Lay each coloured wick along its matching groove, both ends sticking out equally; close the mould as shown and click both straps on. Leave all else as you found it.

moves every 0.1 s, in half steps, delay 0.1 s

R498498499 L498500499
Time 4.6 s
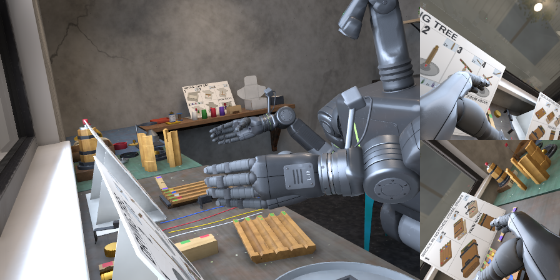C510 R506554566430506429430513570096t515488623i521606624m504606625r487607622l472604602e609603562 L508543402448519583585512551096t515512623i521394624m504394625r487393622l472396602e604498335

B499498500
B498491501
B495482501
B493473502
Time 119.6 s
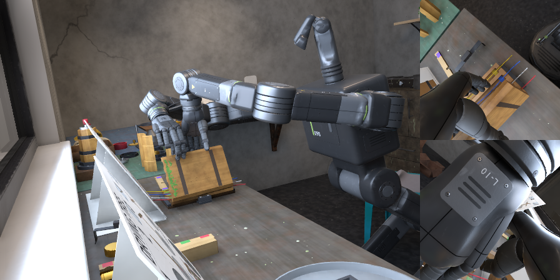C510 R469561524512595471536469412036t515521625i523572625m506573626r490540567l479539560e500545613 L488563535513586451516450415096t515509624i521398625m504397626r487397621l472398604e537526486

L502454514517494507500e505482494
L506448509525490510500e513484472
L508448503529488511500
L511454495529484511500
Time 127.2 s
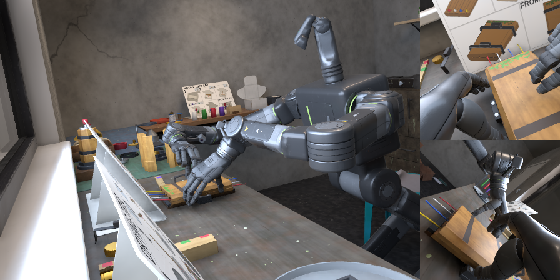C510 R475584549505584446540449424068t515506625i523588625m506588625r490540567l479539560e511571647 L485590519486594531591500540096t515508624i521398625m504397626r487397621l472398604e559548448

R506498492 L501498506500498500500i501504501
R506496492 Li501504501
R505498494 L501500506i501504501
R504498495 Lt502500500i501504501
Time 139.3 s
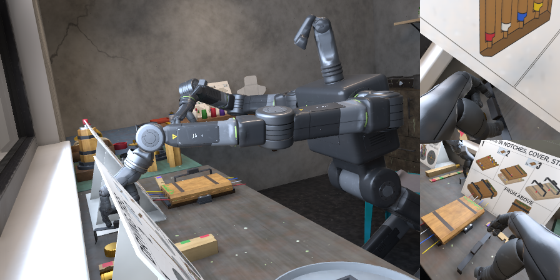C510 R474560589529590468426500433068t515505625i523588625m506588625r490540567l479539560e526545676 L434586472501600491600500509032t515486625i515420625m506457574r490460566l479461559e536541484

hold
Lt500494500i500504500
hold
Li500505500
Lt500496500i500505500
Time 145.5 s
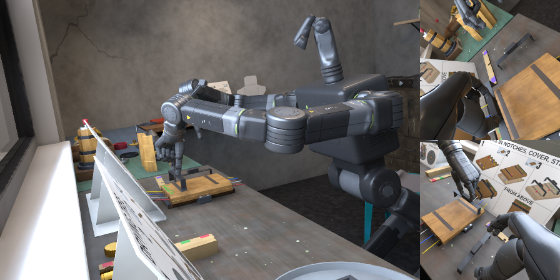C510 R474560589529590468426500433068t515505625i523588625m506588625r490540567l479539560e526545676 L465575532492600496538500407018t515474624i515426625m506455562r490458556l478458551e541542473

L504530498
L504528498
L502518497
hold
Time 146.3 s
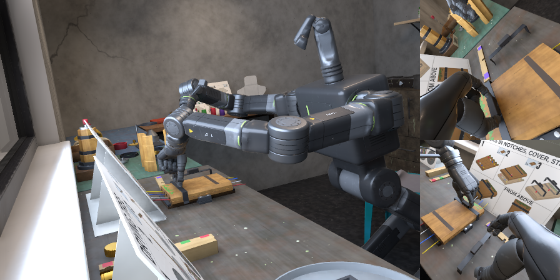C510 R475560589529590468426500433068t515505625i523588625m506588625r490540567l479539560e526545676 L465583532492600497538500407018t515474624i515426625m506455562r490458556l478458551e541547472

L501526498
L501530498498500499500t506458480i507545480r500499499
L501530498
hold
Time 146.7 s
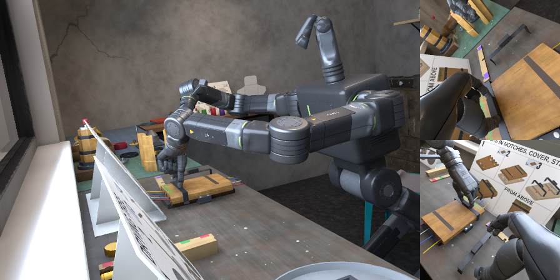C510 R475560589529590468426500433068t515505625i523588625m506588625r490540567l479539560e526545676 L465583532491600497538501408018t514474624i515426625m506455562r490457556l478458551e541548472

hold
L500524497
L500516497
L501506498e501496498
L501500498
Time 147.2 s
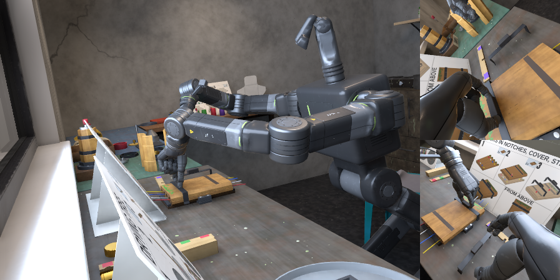C510 R475560589529590468426500433068t515505625i523588625m506588625r490540567l479539560e526545676 L465583532492600497538500407018t515474624i515426625m506455562r490457556l478458551e541547472

L501496498
L501494498
hold
hold
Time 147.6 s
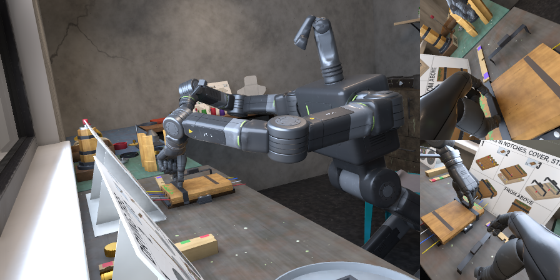C510 R474560589529590468426500433068t515505625i523588625m506588625r490540567l479539560e526545676 L465583532493600497538500407018t515474624i515426625m506455562r490457556l478458551e541547472

hold
R502500497503502502500 L501496498t502477493i503525494
R504502495506504505500 L501498498t500501500i500501500
R504502491510506507500 Li500499500
R504504488513506509500 Lt500501500i500498500
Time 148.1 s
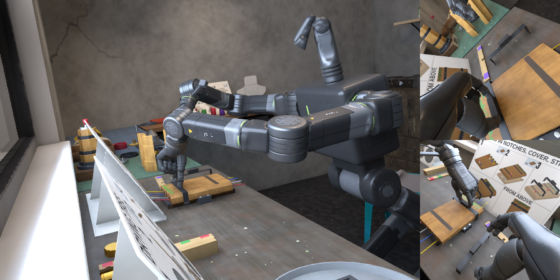C510 R474561589526592470424500435068t515505625i523588625m506588625r490540567l479539560e526544676 L465583532492600497538500407021t515476624i516425625m506455562r490457556l478458551e541547472

R503506485516508509500 Lt500501500i500498500
R505508484517508510500 L503496500t500502500i500498500
R505506484518510513500 L503484500t500511500i500492500m500501504r500501504l500501501
R505506484518510513500 L503468500t500511500i500491500m500502507l500502505
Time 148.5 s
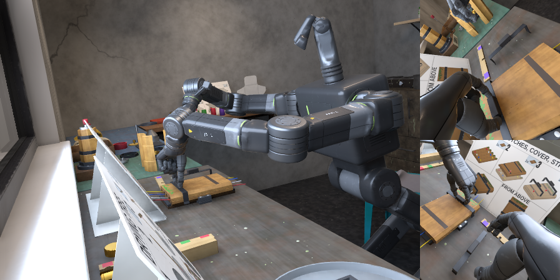C510 R474562586519596479421502439068t515505625i523588625m506588625r490540567l479539560e524543674 L465583532492600497538500408024t515478624i516423625m506455562r490457556l478458551e541546472

R505506484519508511500 L504450498i500495500m500501508r500502507l500501504
R505510484519508511500 L508438496501498498500t500502500i499500500m500500506l500501502
R505508484519510511500 L522442486505486496500i500503500m500500505r500499503l500500502
R505508484519510511500e479484475 L537454473511474495500i500503500r500500502e529480450
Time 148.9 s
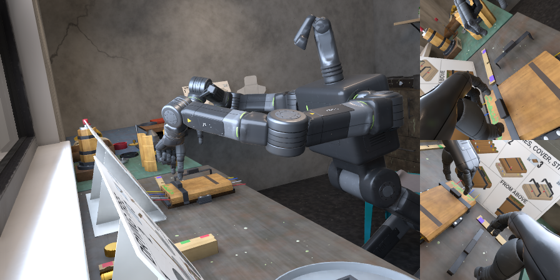C510 R474565584510599491417503445068t515505625i523588625m506588625r490540567l479539560e520541670 L465574531493600497538500408037t515488624i515415625m506457571r490459563l478460555e541542472

R504508481519508511500 L547470463513468492500r500500502
R504508481518508513500 L549482464514466491500l501500502
R503508485518510513500 L548490465514466491500r500501501
R503508485519510511500 L548490465514466491500
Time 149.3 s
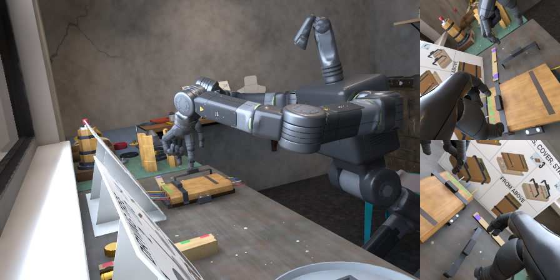C510 R474567580501600504413503451068t515505625i523588625m506588625r490540567l479539560e516539664 L474567525498600504558505419035t515488624i515418626m506457574r490459565l478460557e549539460

R505508484519508511500 L547490463514466491500l500501501
R505510484519508511500 L549490464514466491500
R503508485519508511500 L549490464513464492500
R503508485517508510500 L549490464513466492500
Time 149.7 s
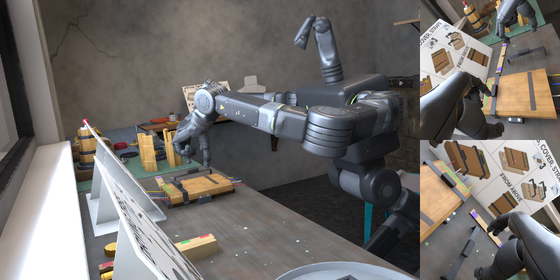C510 R474569578493598518410502457068t515505625i523588625m506588625r490540567l479539560e511537657 L484565517502599515577508437035t515488624i515418626m506457574r490460566l479461559e560540448

R504506488513506509500 L549490464514466491500e559490459
R503506492510506507500 L549490464514466491500e559492464
R504504495508504506500 L548488465513466489500
R502502497 L549490467513466489500
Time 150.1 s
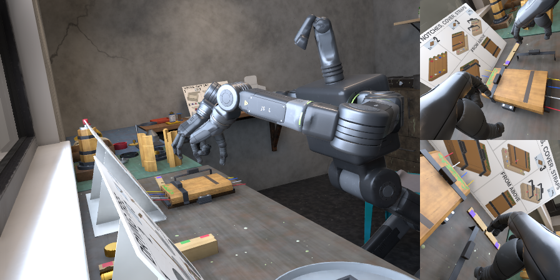C510 R474571576488595530407500463068t515505625i523588625m506588625r490540567l479539560e507536649 L495563509502596527593508463035t515488624i515418626m506457574r490460566l478461559e576539437

R501498498502500501500 L550490465514466491500
L549490467513466492500
L546490467511468491500
L541490471511472491500
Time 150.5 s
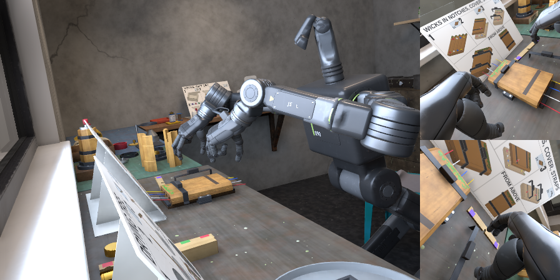C510 R474571575487594531407499463068t515505625i523588625m506588625r490540567l479539560e507536648 L504561503501593536599505486035t515488624i515418626m506457574r490460566l478461559e586539432

L530494480509480494500
L519496487505486496500
L511496495
hold
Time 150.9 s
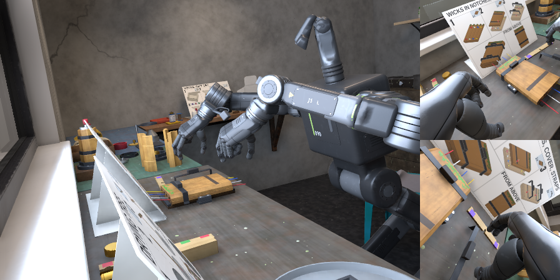C510 R474571575487594531407500463068t515505625i523588625m506588625r490540567l479539560e507536648 L510560498498591542600501502035t515488624i515418626m506457574r490460566l478461559e595539430

hold
hold
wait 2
R500498503 L500498503
hold
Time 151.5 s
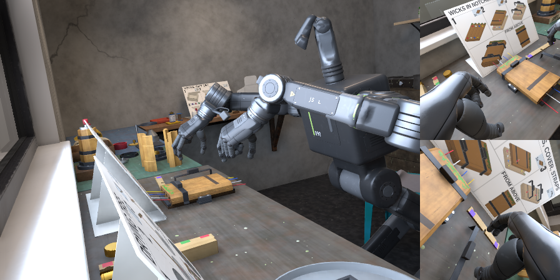C510 R474571575487594531407500463068t515505625i523588625m506588625r490540567l479539560e507536648 L511560498499591542600500503035t515488624i515418626m506457574r490460566l478461559e595539430

L500498503
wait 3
Rt500498500i499503500m500495499
Rt500493500i497508500m499478490
Rt500487499i494513499m499463473
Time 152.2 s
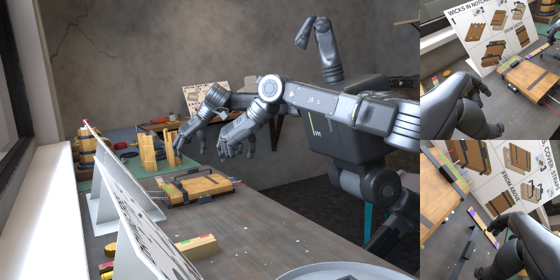C510 R474571575487594531407500463068t515505625i523589625m506587625r490540567l479539560e507536648 L511560498499591542600500503035t515488624i515418626m506457574r490460566l478461559e595539430

Rt500486498i493513498m500465460
Rt500489499i497509499m498480466
Rm500493482
Ri498500500m501499491
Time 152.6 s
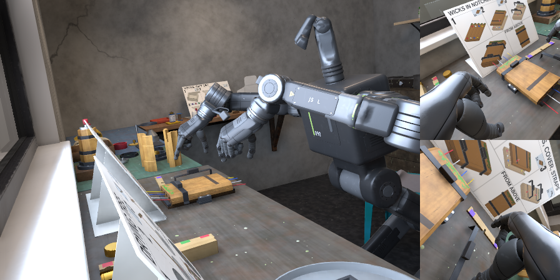C510 R474571575487594531407500463071t515489623i517605624m505545585r490540567l479539560e507536648 L511560498499591542600500503035t515488624i515418626m506457574r490460566l478461559e595539430

Ri498500500m501500494
R502502504t500507502i498498501
R501516506500498500500t500512502i499492501
R500532507500496500500t500514501i500489501
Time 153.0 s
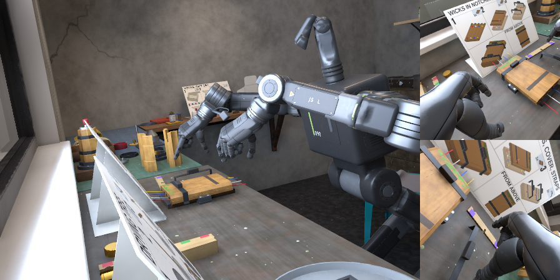C510 R474572576487594531407499463068t515491624i515603624m506544574r490540567l479539560e507536649 L511560498499591542600500503035t515488624i515418626m506457574r490460566l478461559e595539430

R497540508502494501500i500487500
R497542508i500487500
R499536504500496500500i500489500
R500530503t500502498e502508507
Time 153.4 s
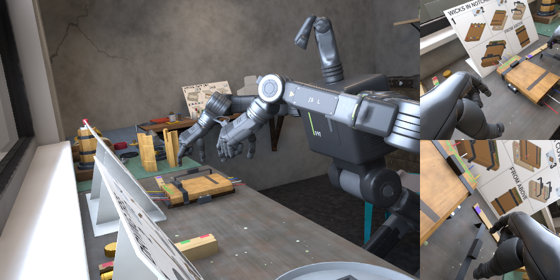C510 R473581577486594531408500460046t515504625i515586625m506544574r490540567l479539560e508541651 L511560498499591542600500503035t515488624i515418626m506457574r490460566l478461559e595539430

R500522503t500504500
R502516501t500506500
R502510501t500505500
Rt500504500
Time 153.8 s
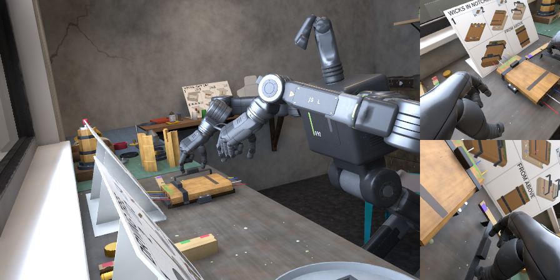C510 R473585577486594531409500459040t515508624i515582625m506544574r490540567l479539560e508542652 L511560498499591542600500503035t515488624i515418626m506457574r490460566l478461559e595539430

Rt500505500i500494500r500500499
Rt501515499i501484498m500500497r500500497l500500498
Rt502526496i503473495l500500497
Rt504540488i505462486m500500497r500500497
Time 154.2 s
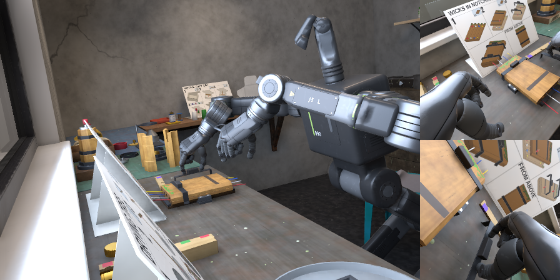C510 R473586577486594531409500459030t514514624i515575625m506544573r490540565l479539559e508542652 L511560498499591542600500503035t515488624i515418626m506457574r490460566l478461559e595539430

Rt505540485i506463483m500500497r500500497l501501497
Rt504543483i505461481m500500497r500500497
Ri505460481m500500497r500500497l501501498
Rt504536487i505466486m500500497r500500497l500500498
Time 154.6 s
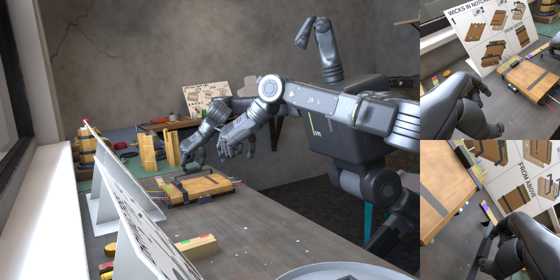C510 R473586577486594531409500459020t515521624i516569624m506544569r490540561l479540555e508542652 L511560498499591542600500503035t515488624i515418626m506457574r490460566l478461559e595539430

Rt503528492i503472491m500500497l500500498
R502496501t503523494i503476493m500500497r500501497l500500498
R502482501t503518496i503480495m500500497l500501498
R502464501
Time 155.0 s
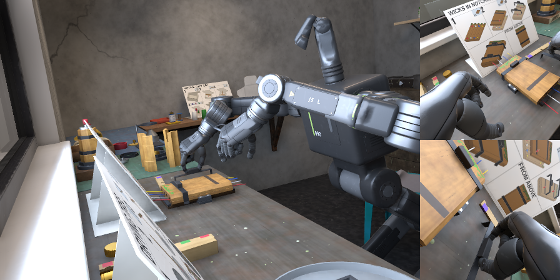C510 R473586577486594531409500459021t514521624i515570625m506544565r490540558l479540553e508542652 L511560498499591542600500503035t515488624i515418626m506457574r490460566l478461559e595539430

R502440501m500501498r499501499l500501499
R503424500500498500500
R508428489500486500500
R514444481500474500500t501521495i502481494r500502499l500501499
